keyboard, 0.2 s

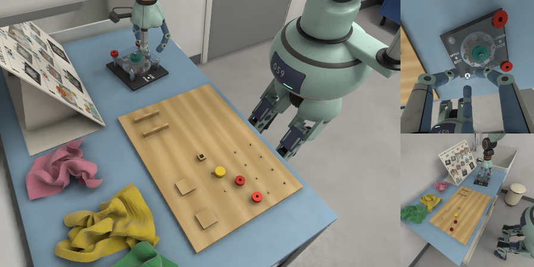R -120 515 746, -1 100 1, 15 0 99, 36, tips 0 -26 147, 23 13 147, -22 13 147. Base. Camera 606, 4 77 64, 100 -6 0

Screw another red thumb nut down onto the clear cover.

> d26 f5 s41 q11
